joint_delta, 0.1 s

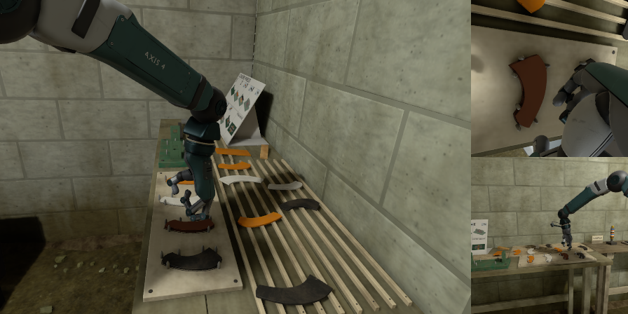R joints 51 46 76 73 80, 426 -398 75, 27 61 -75, -63 -47 -62, 28, tips 16 17 106, 16 78 107, 7 43 74. Torso joints 566. Base. Camera -138 -394 425, 90 -21 -38, -20 -98 5

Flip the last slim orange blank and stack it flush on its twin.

R504464556401343499t500500500i500500500m500500500 B500500500
